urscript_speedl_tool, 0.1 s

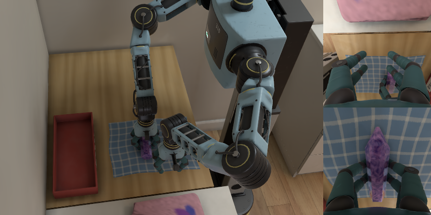R 2 1213 844, 0 100 0, 99 0 13, 27, tips 19 -21 131, 19 23 131, -19 22 131, -19 -22 131. L 89 1134 700, 0 100 0, -99 0 -14, 45, tips 19 31 131, 19 -31 131, -19 -31 131, -19 31 131. Base. Camera 1230, 4 76 65, 100 -5 0

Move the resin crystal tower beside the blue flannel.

speedl(in_tool([0.001, 0.000, -0.009, 0.00, 0.00, 0.00]), a=5) # right
rq_move(175) # right
set_thumb([0.000, -0.025, 0.000]) # right
set_index([0.000, 0.026, 0.000]) # right
set_middle([0.000, 0.026, 0.000]) # right
set_ring([0.000, -0.026, 0.000]) # right
speedl(in_tool([-0.053, -0.051, 0.035, 0.00, 0.00, 0.00]), a=5) # left
rq_move(152) # left
set_thumb([0.000, 0.000, 0.000]) # left
set_index([0.000, 0.000, 0.000]) # left
set_middle([0.000, 0.000, 0.000]) # left
set_ring([0.000, 0.000, 0.000]) # left
set_base([0.000, 0.000, 0.00])
